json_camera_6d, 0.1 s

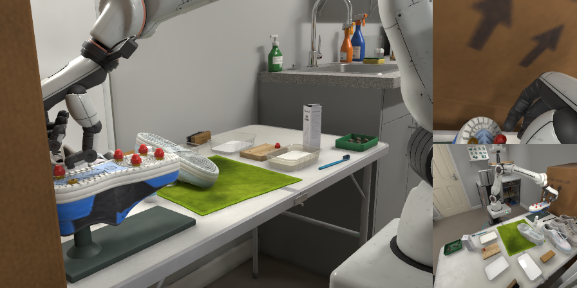R -266 44 714, 0 97 25, -96 7 -28, 8, tips 24 45 154, 25 88 156, 9 61 104, -14 58 92, -31 55 84. Base. Camera 1072, -3 -97 -24
{"arm": {"position": [-0.266, 0.044, 0.714], "rotation": [0.285, 0.239, -0.928, -0.958, 0.072, -0.276], "gripper": 0.008, "thumb": [0.024, 0.045, 0.154], "index": [0.025, 0.088, 0.156], "middle": [0.009, 0.061, 0.104], "ring": [-0.014, 0.058, 0.092], "little": [-0.031, 0.055, 0.084]}, "base": [0.000, 0.000, 0.000]}

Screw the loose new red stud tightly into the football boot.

{"arm": {"position": [-0.268, 0.044, 0.713], "rotation": [0.510, 0.199, -0.837, -0.860, 0.119, -0.496], "gripper": 0.009, "thumb": [0.025, 0.045, 0.154], "index": [0.025, 0.088, 0.156], "middle": [0.009, 0.062, 0.105], "ring": [-0.014, 0.057, 0.093], "little": [-0.030, 0.056, 0.084]}, "base": [0.000, 0.000, 0.000]}
